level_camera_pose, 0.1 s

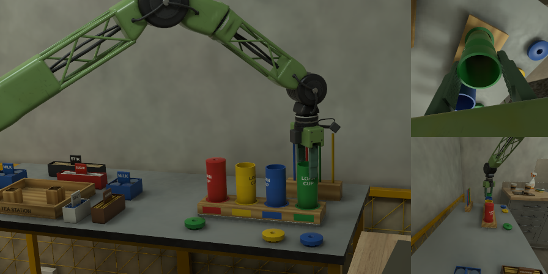R 258 539 1695, 0 100 -1, 33 0 -94, 56. Base. Camera 675, -1 24 97, 100 5 0
R565635674500600499533500406056 B500500500

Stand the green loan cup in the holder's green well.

R565637674500600499533500406051
